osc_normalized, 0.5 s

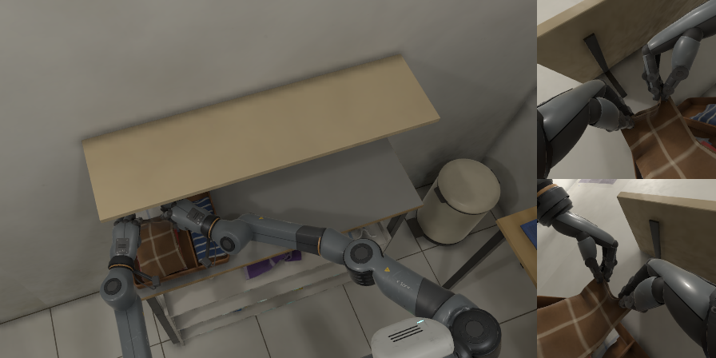R 689 310 145, 54 47 -70, 53 46 72, 0, tips 15 39 125, 24 50 125, 6 52 126, -13 48 121. L 695 392 143, 68 -23 -69, -66 21 -72, 0, tips 16 -39 125, 24 -53 126, 6 -55 127, -13 -48 121. Base. Camera 18 291 1501, 44 -19 -88, -34 -94 3

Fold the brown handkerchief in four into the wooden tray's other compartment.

[-0.049, 0.022, -0.206, -0.049, 0.056, -0.001, 1.00, 0.000, 0.000, 0.000, 0.000, 0.000, 0.000, 0.000, 0.000, 0.000, 0.000, 0.000, 0.000, -0.041, 0.013, -0.203, 0.026, 0.066, -0.002, 1.00, 0.000, 0.000, 0.000, 0.000, 0.000, 0.000, 0.000, 0.000, 0.000, 0.000, 0.000, 0.000, 0.000, 0.000, 0.000]
